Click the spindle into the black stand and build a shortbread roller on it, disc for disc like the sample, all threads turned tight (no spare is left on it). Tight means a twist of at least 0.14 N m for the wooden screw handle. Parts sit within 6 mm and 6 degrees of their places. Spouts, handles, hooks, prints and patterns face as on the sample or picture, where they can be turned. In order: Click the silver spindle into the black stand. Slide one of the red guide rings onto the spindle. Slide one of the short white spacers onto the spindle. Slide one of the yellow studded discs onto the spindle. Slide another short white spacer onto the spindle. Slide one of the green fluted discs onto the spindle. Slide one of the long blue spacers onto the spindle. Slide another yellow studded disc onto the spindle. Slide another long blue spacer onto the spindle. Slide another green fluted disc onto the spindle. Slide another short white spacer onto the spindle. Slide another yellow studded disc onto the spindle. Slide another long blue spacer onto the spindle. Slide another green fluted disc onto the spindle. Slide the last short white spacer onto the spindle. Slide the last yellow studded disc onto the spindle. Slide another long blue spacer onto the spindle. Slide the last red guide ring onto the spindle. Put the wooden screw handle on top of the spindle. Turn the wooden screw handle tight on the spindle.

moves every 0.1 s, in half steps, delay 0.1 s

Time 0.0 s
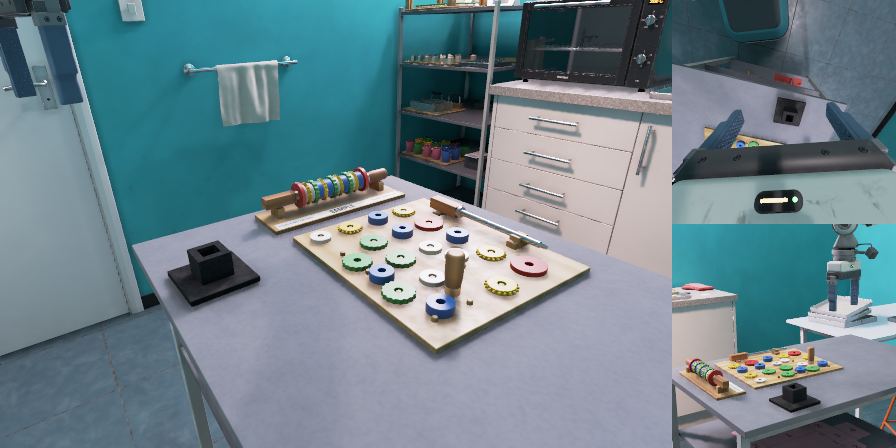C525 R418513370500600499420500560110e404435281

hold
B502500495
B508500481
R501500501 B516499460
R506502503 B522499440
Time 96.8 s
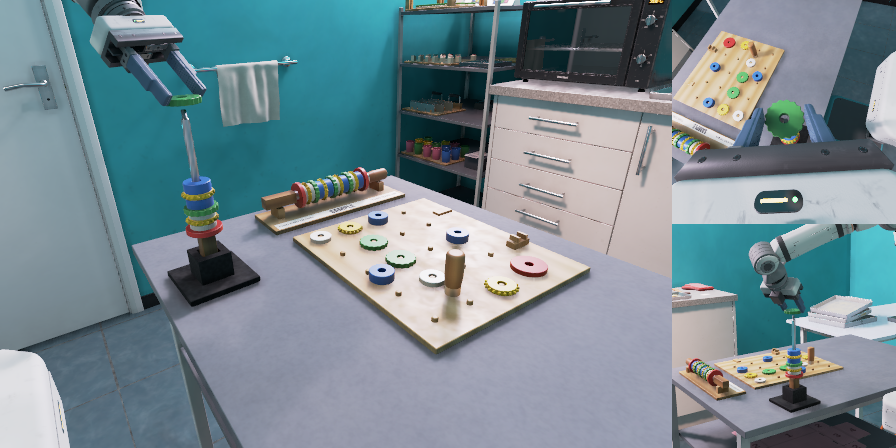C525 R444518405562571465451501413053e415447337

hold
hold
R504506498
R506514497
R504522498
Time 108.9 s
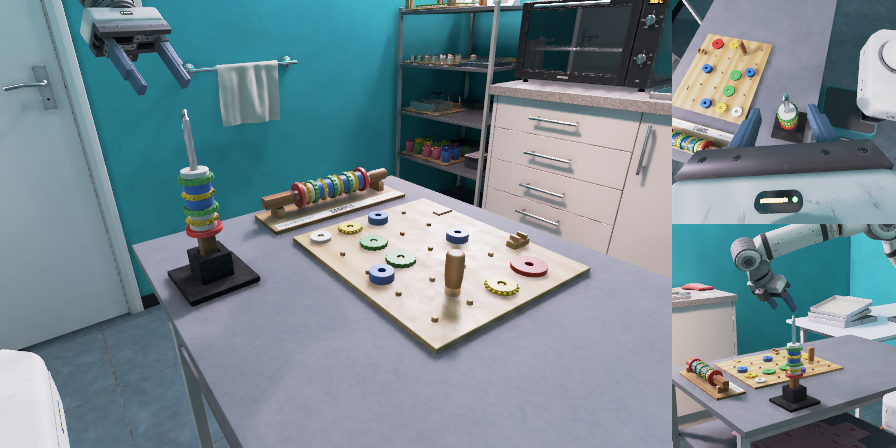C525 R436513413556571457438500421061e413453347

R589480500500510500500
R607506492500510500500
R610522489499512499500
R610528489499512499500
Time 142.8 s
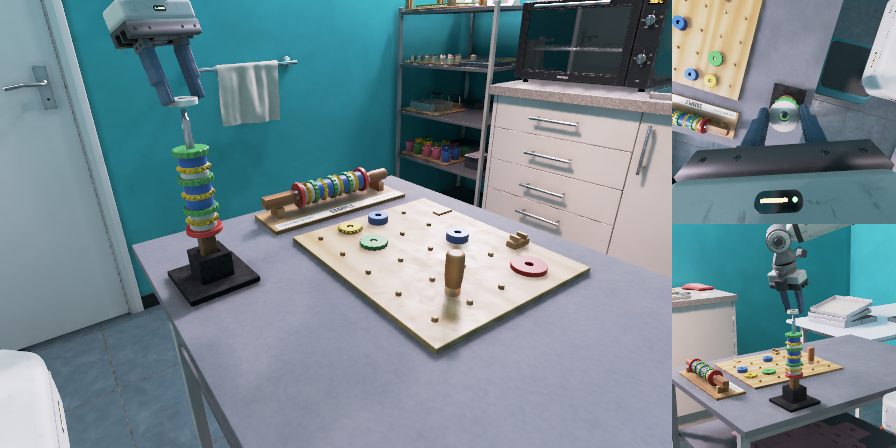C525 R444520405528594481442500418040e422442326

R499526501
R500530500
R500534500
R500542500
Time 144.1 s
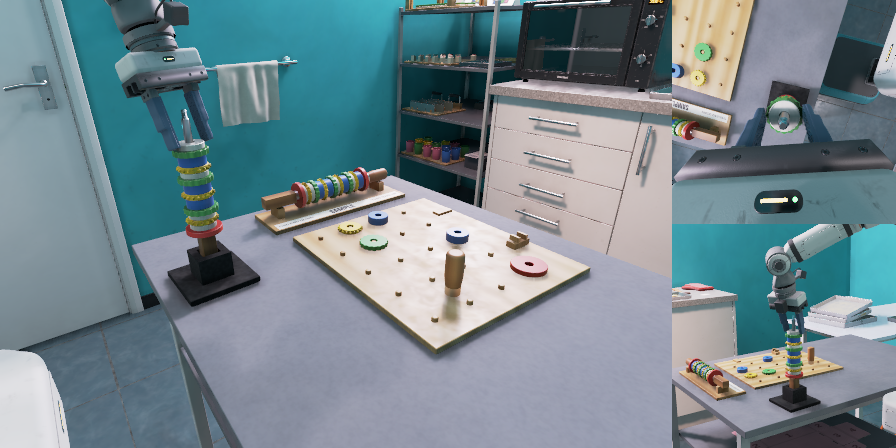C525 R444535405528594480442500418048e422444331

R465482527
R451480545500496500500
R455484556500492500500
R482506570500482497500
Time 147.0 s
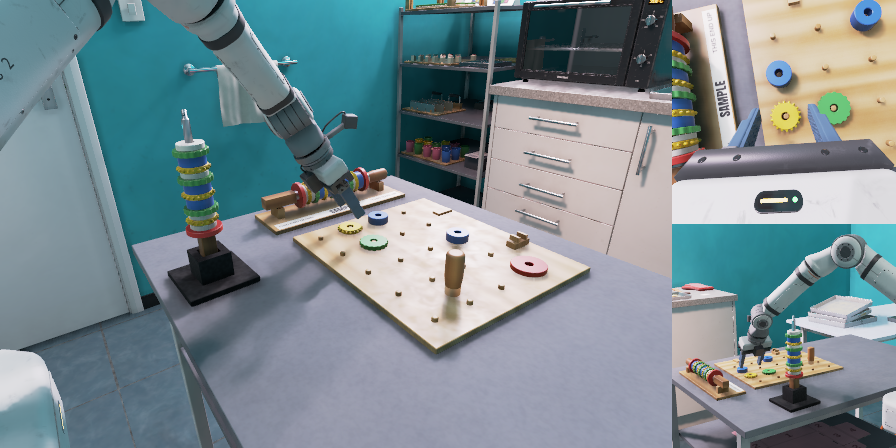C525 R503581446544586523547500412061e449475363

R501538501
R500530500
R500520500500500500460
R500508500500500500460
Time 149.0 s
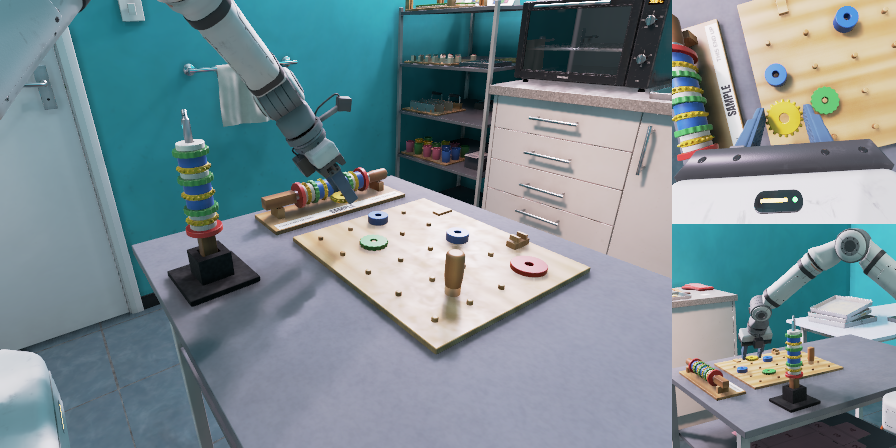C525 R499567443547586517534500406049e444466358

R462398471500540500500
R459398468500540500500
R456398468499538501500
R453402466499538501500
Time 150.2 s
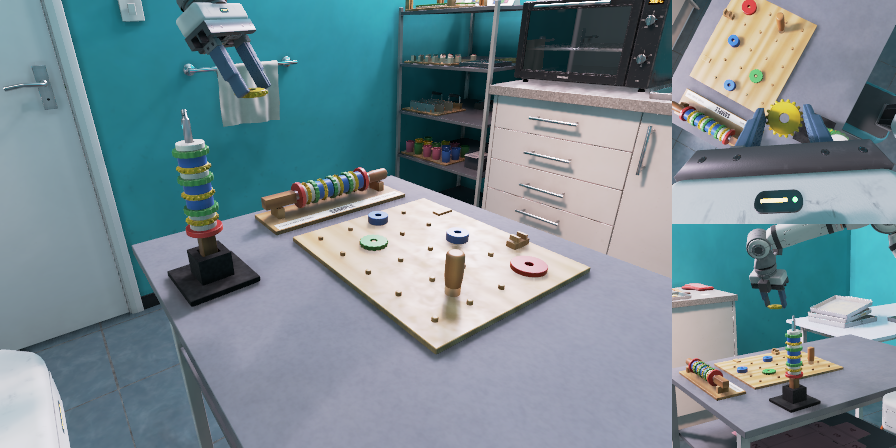C525 R464518418545587479457501410049e426449340

R411506444497528500500
R430508456499518501500
R455508473499508501500
R479506487
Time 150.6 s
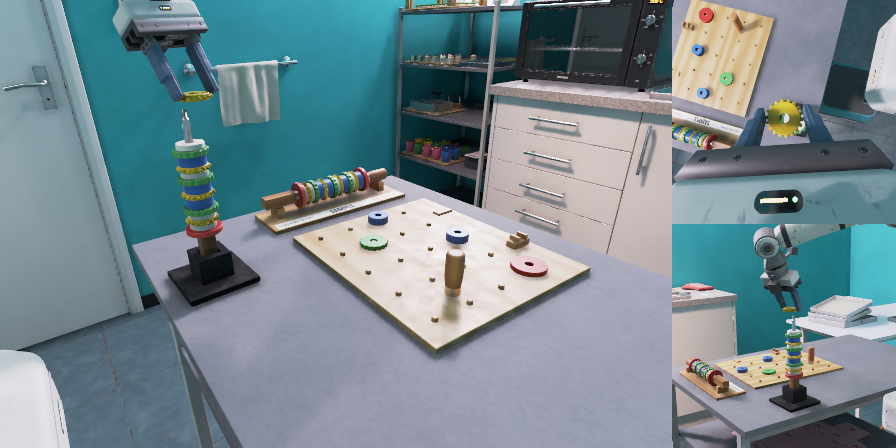C525 R447518406540586470440500420049e421445333

hold
hold
hold
R500510500
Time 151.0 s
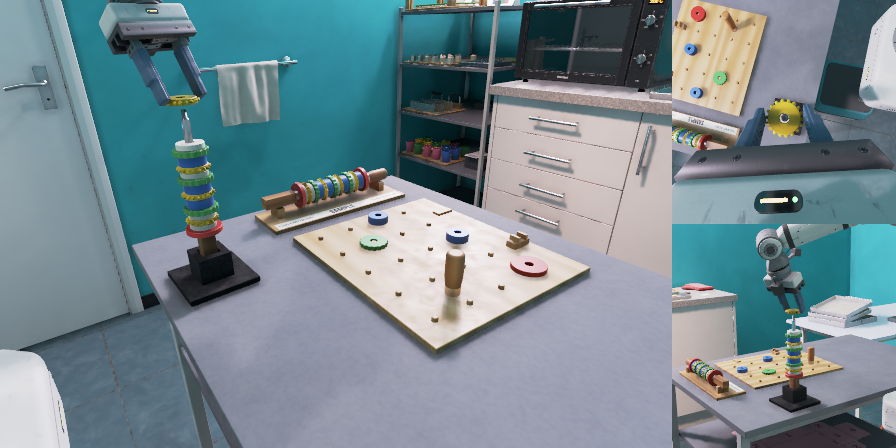C525 R444519404540587469439500421049e420445332

R500518500
R500526500
R500530500
R500538500
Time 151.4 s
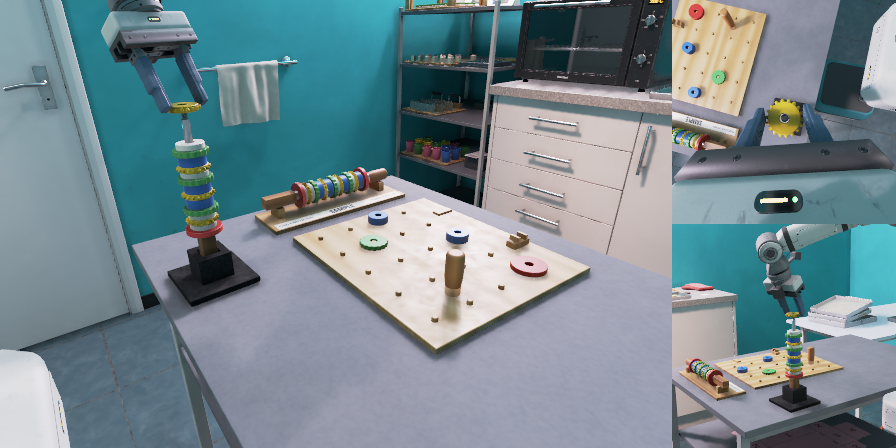C525 R444522404540587469439500421049e420445333

R500544500
R499540501
R500530500500500500510
R500516500
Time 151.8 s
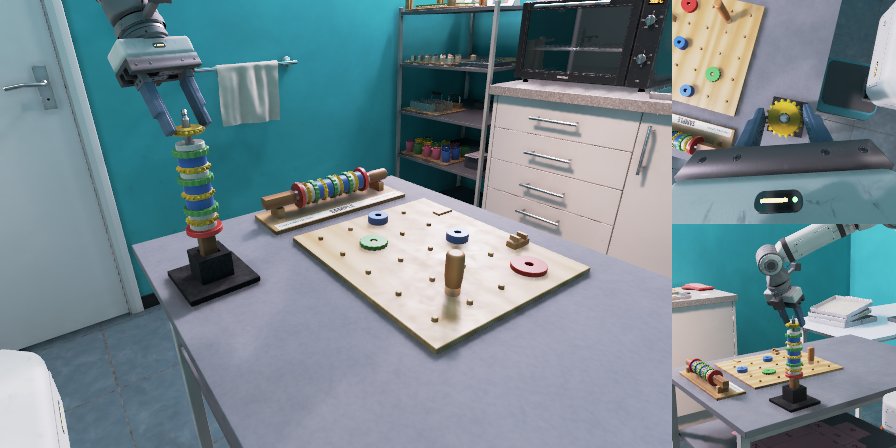C525 R444530405540586469439500421049e420446335

hold
hold
R500500500
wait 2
R484492512
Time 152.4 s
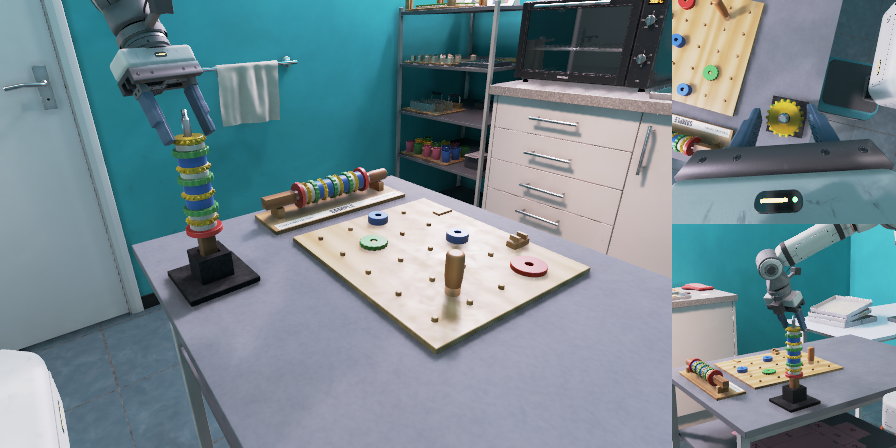C525 R444533405540586469439500421059e420447336

R466482529500500500492
R454476548500498500500
R459476560501494499500
R491490576500486497500
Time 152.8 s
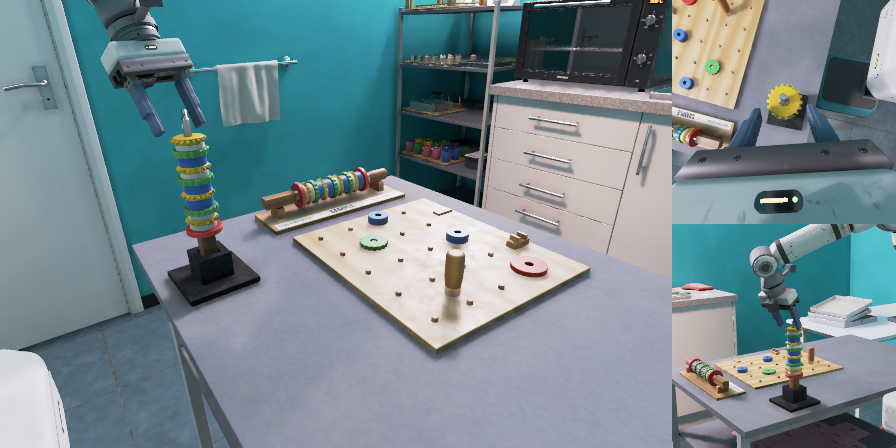C525 R438529410540586470440500420059e418448340

R527506586500476494500
R560520586500468492500
R576528577500466492500
R587538562500464492500
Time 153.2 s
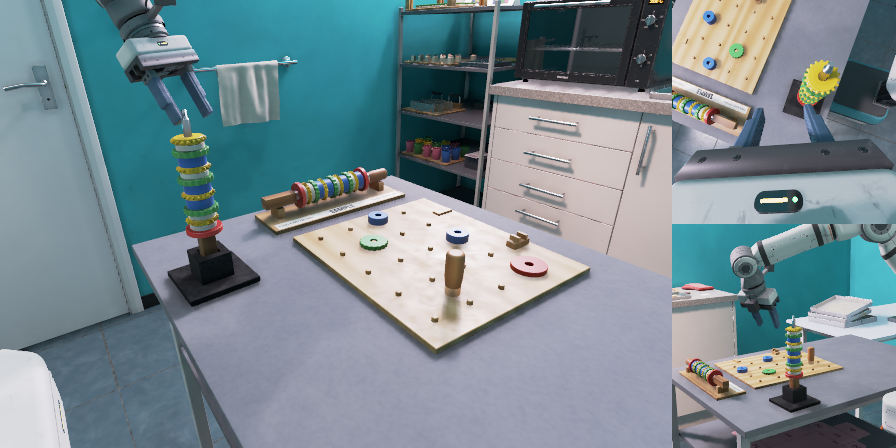C525 R442530427547585476452501412051e417456351

R593548552501462490500
R596556540501462490500
R595558535501462490500
R594562530501462490500
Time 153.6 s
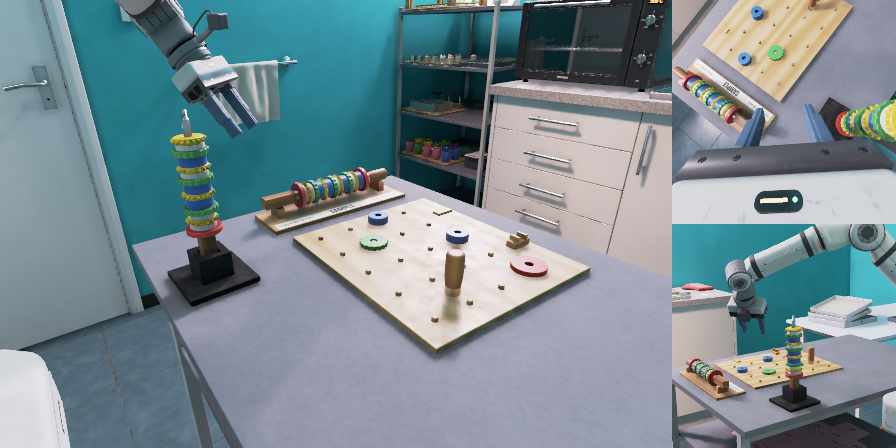C525 R460539438557582489476503403051e423461357

R594564528499462489500
R593564525498462490500
R593566525500462492500
R592564524501462490500
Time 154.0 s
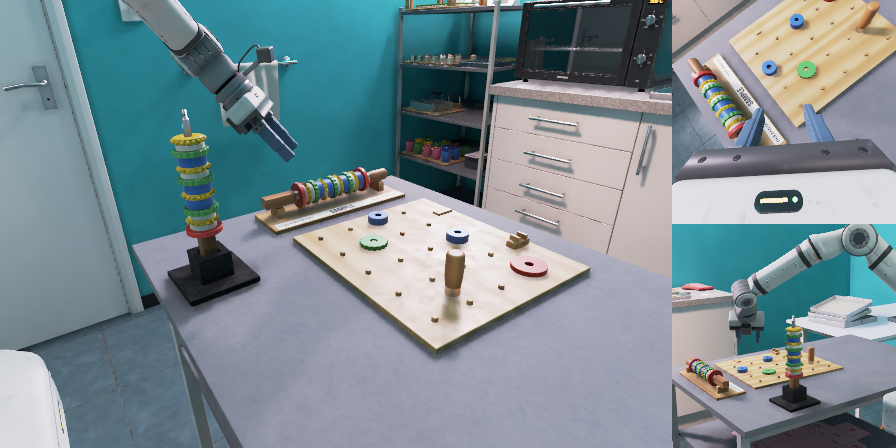C525 R479552445563578504503503400051e430465360

R592564521501462490500
R589566521500462492500
R589566521500464492500
R587566519500468492500
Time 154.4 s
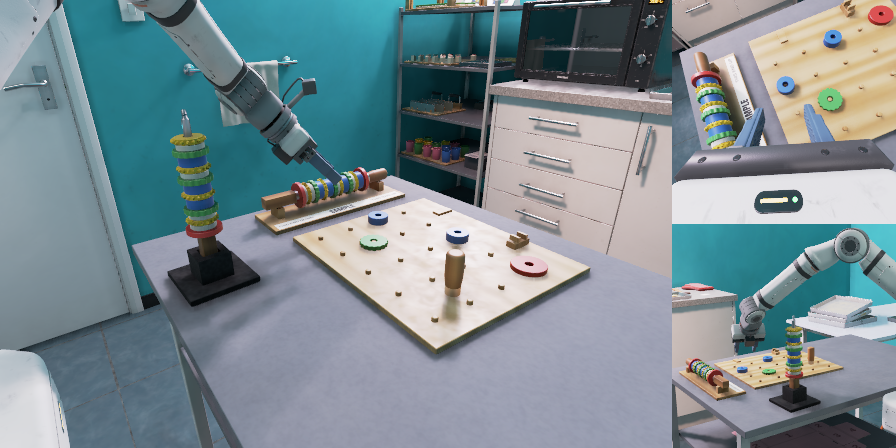C525 R499567451564573523532501405051e442473364

R582560517501474493500
R563546511501484496500
R541530508501492499500
R519514503
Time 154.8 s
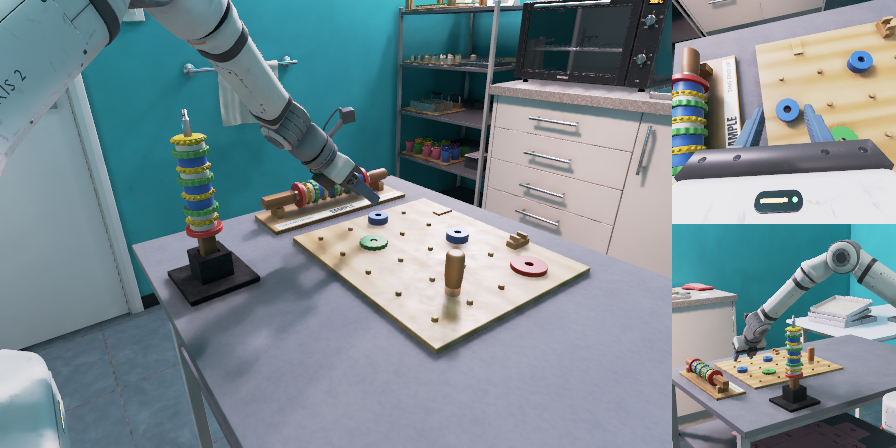C525 R513578454563571532545500411051e450479366

R507504501
hold
hold
R506512503
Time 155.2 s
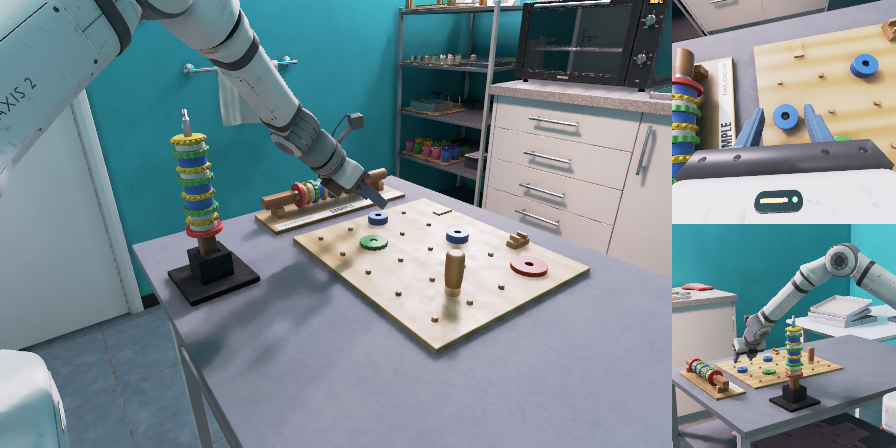C525 R516580455563571533547500411051e452481367

R513526506
R513538506
R509540505
R503532503
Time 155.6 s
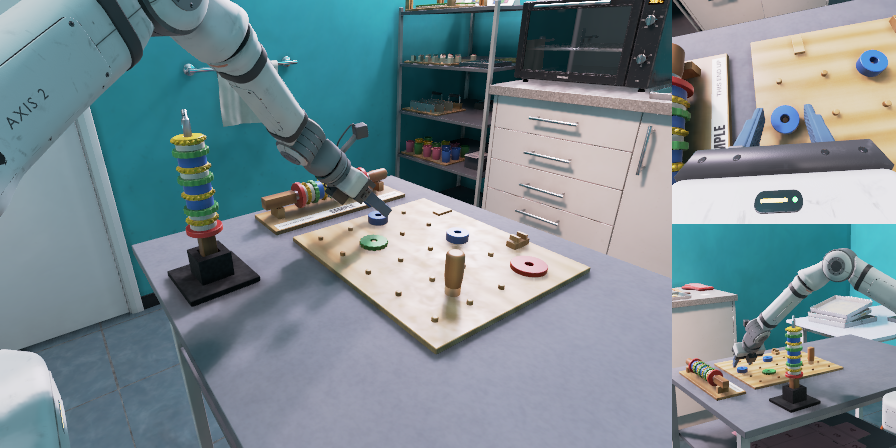C525 R518585456563571533546500411051e453485369

R501522501500500500460
R500508500500500500460
R501502499500500500460
R501500499500500500460
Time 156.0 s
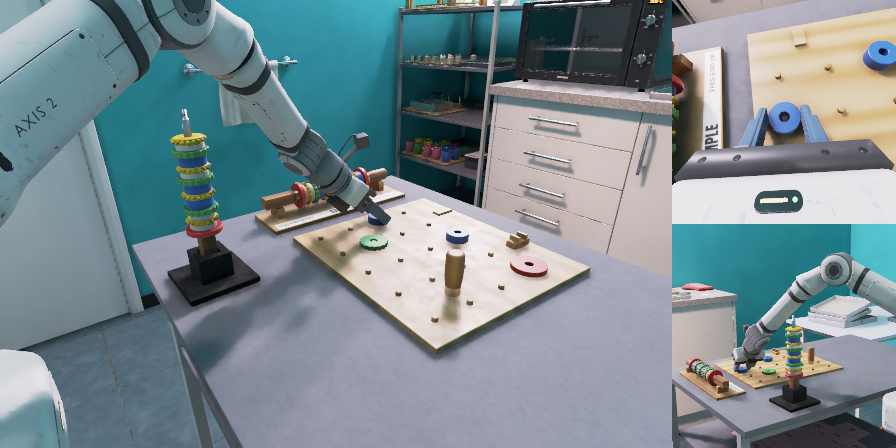C525 R518589456563571533546500411041e454488370

R501500501500500500490
R500500500500500500490
R500500500500500500490
hold
hold
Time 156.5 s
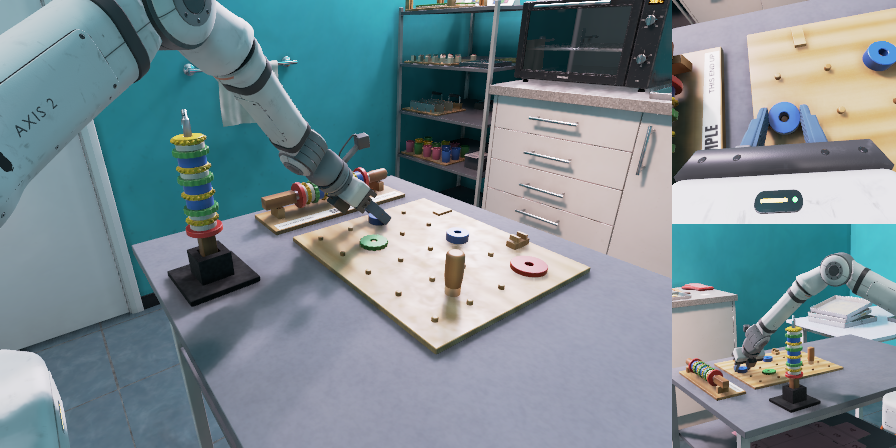C525 R519589456563571533546500411040e454488370

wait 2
R500476500
R499448499
R490418493500506500500
R481402485500514500500
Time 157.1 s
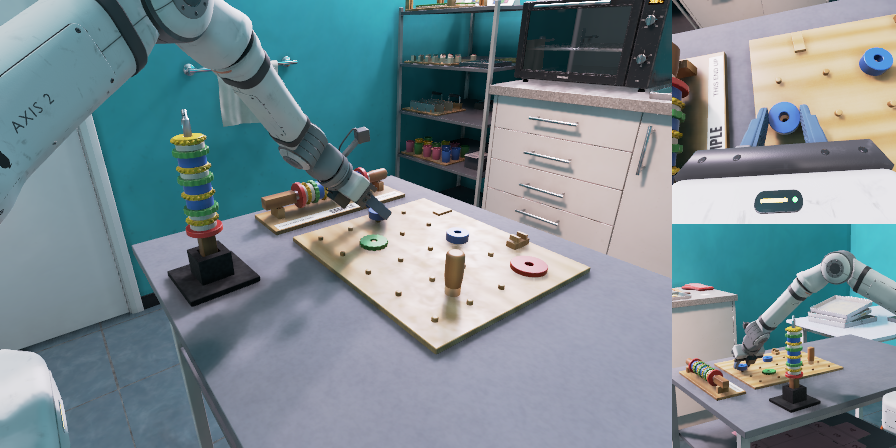C525 R519585456563571533546500411040e454485369

R469398478500522500500
R459402468500530500500
R447408463500534500500
R440414459499534501500
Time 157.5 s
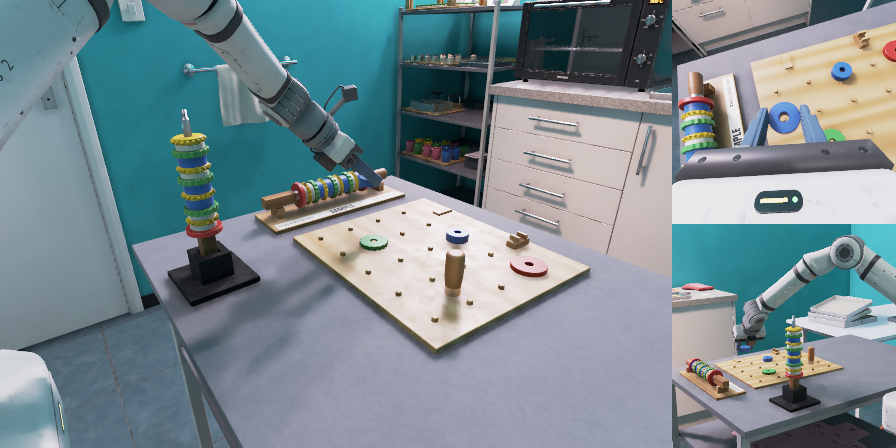C525 R513565452567571524533500406040e447474363

R434422454499534501500
R431426451500534500500
R428428451499534499500
R427428450497536500500
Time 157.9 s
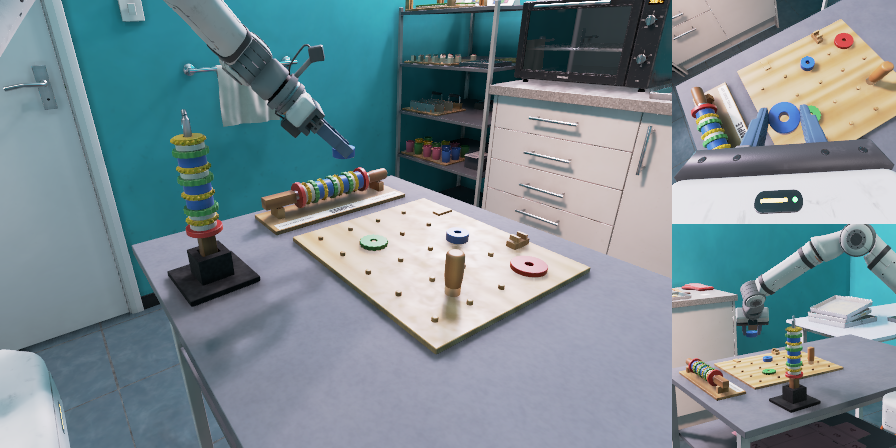C525 R500548442570571508510501401040e438464357

R425430452499536501500
R424432450500534500500
R422434449500534500500
R421438448500536500500
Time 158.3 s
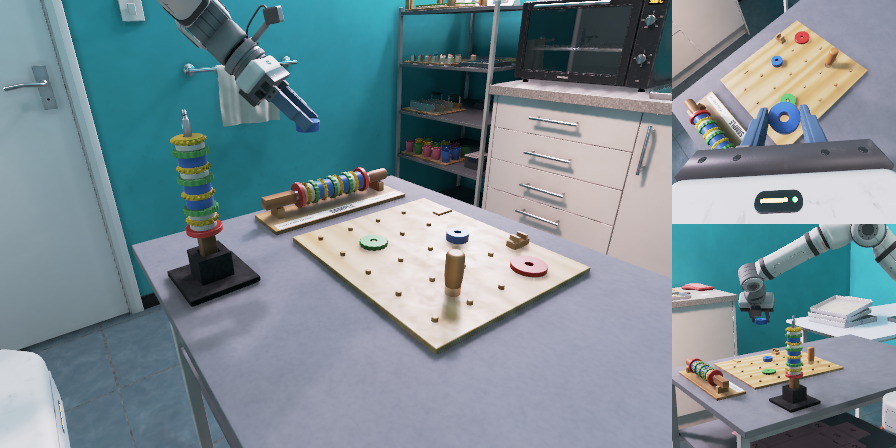C525 R485533432570571491486500401040e430458352

R416444446499536501500
R413450444497534500500
R409458442499534499500
R408468441500534500500
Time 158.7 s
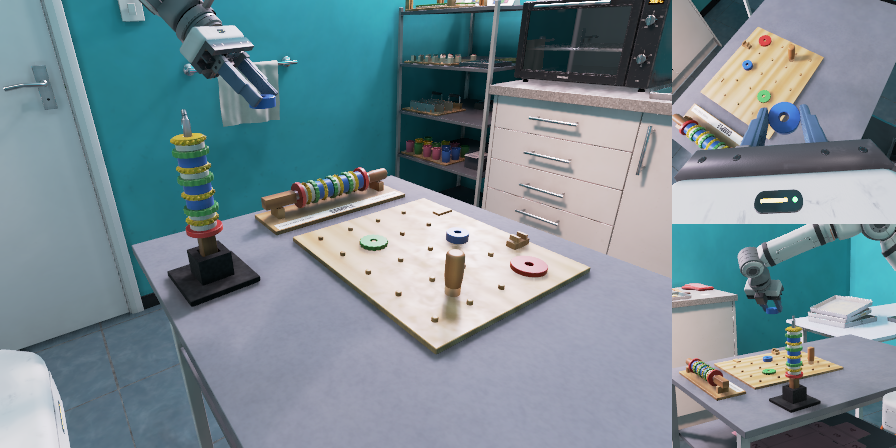C525 R468521421565571474463500407040e423453347

R406484443500530500500
R412496445500524500500
R431504460500514500500
R456506474499508501500
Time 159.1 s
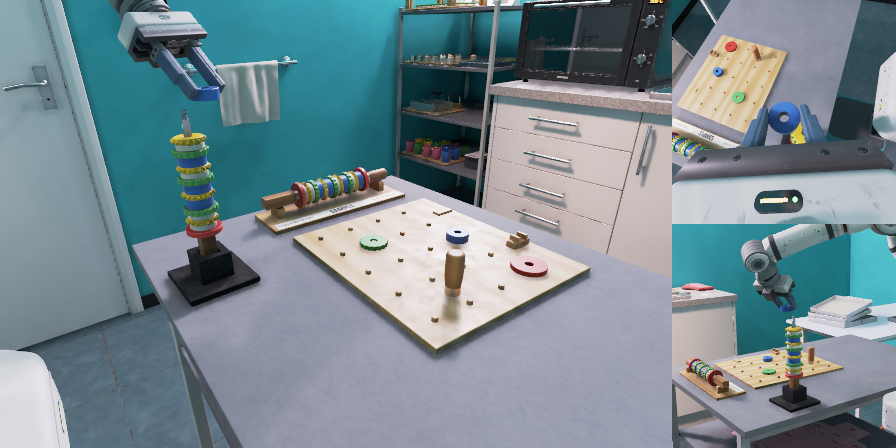C525 R449517409559571462445500416040e418450342

R481504488
R494502497
hold
R500500500
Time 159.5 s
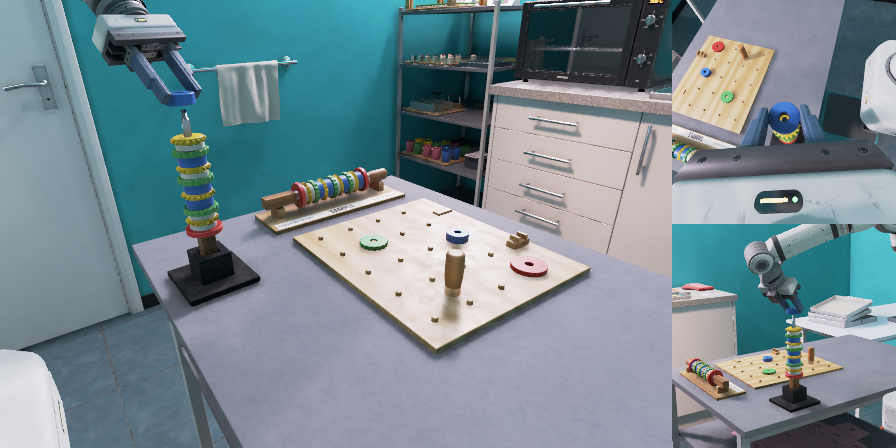C525 R444518405557571459442499418040e416449340

R500502500
R503506500
R504512498
R504522498
R501528499
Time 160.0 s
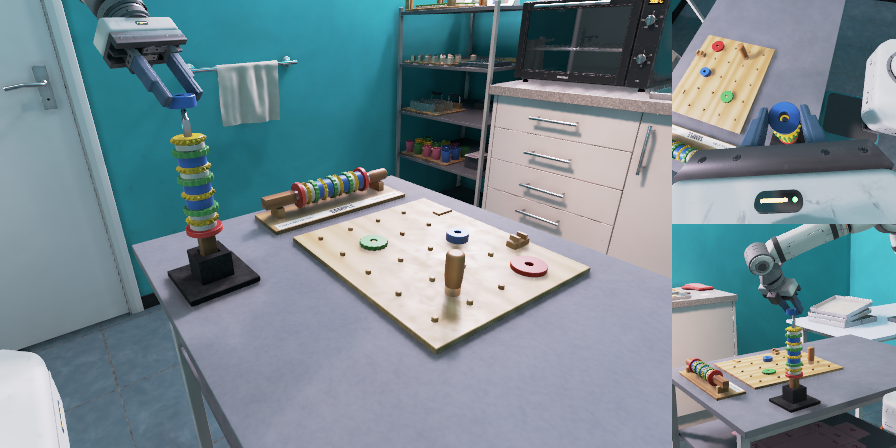C525 R444519405557571459442500418040e416449340

R500534500
R500536500
R500532500
R500526500500500500510
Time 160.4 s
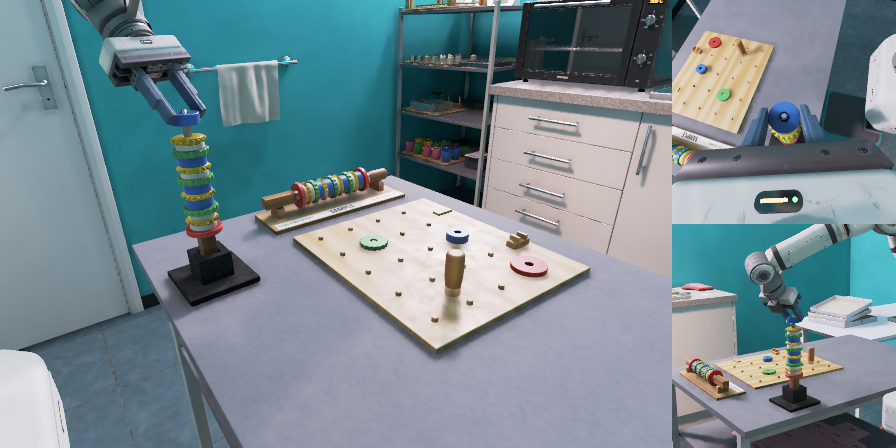C525 R444526405558571459442500418040e416450342

R500514500500500500508
hold
hold
hold
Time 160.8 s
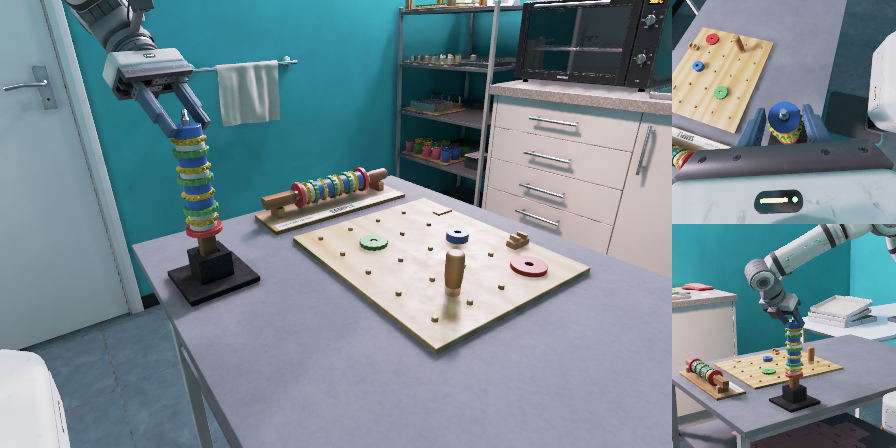C525 R444529405558571459442499418048e416451343

hold
R494478503500500500518
R492456506
R502446507
R519452506
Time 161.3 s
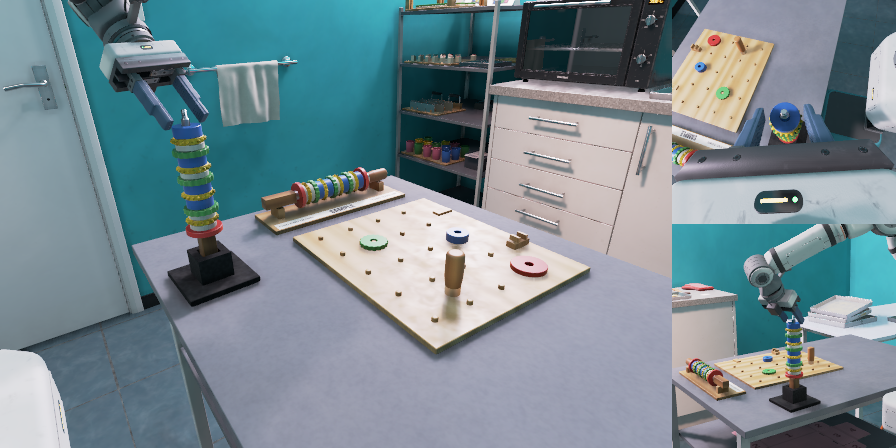C525 R443525405558571459442500418055e416450343

R555476504
R587504503
R605526497500498500500
R607536497
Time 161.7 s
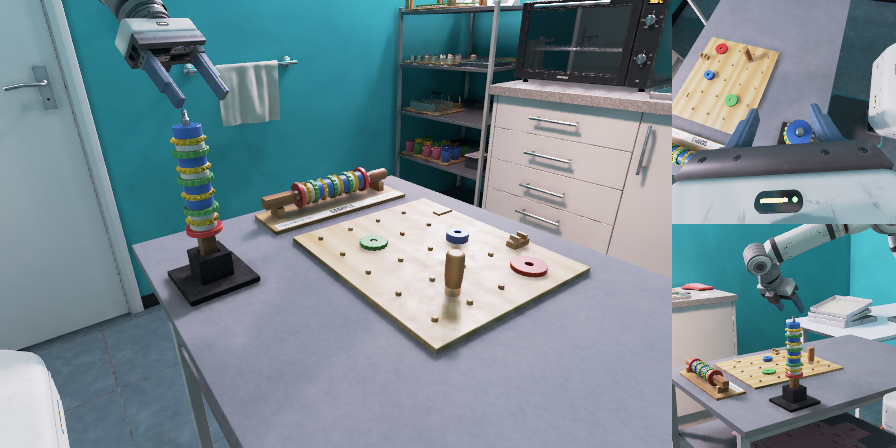C525 R453520407557571459442499418066e419450342

R605538495501498499500
R606540496
R606542496
R605542497500498500500
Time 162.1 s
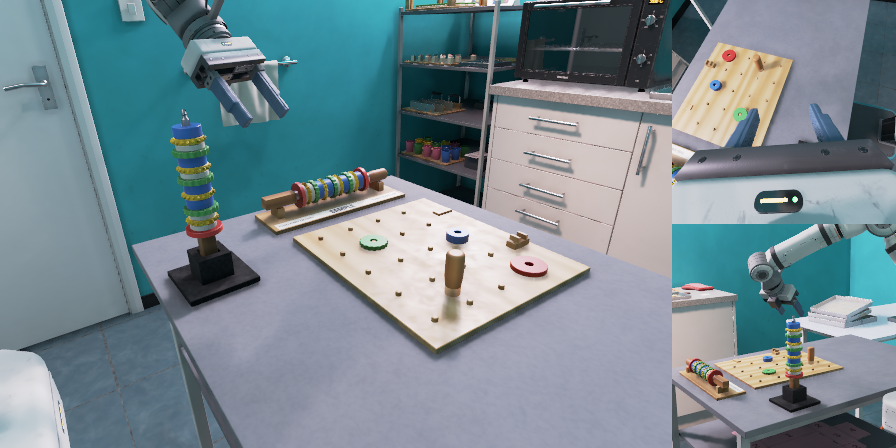C525 R475528406558571460443500418066e428452344

R605542497
R605542497
R605542497501498499500
R605542497
